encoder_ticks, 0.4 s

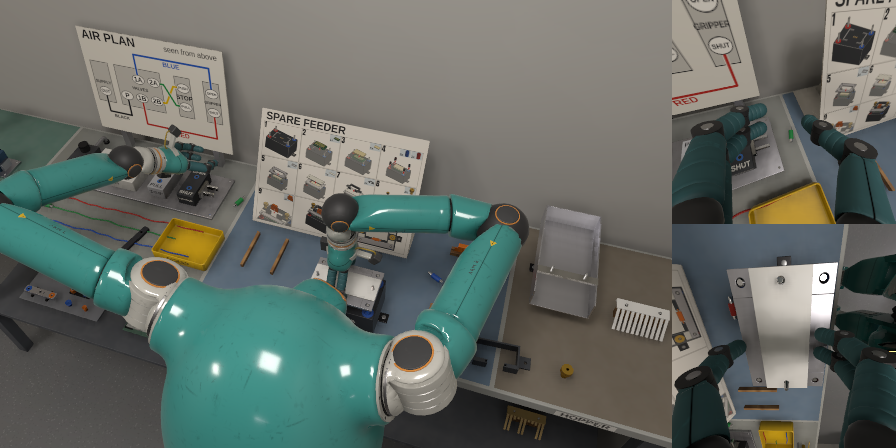R joints 95 38 -70 126 -89 92 106, 295 -18 983, 5 0 -100, -100 -1 -5, 75, tips 0 -51 145, 12 41 144, -12 41 144. L joints 79 115 -85 121 -86 15 -82, 479 405 1055, 77 -27 -58, -33 -94 0, 38, tips 0 28 146, 12 -27 147, -12 -27 147. Torso joints 482. Base. Camera -389 -274 2054, 59 23 -77, 33 -94 -3
3125,2483,1255,3479,1037,3091,3258,75,0,-51,145,12,41,144,-12,41,144,2942,3360,1076,3430,1069,2215,1117,38,0,28,146,12,-27,147,-12,-27,147,482,0,0,2048

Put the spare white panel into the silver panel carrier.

3148,2489,1277,3479,1070,3106,3261,119,0,-66,146,12,68,146,-12,68,146,2959,3365,1016,3369,1344,2195,807,38,0,29,145,12,-27,147,-12,-26,146,481,0,0,2048
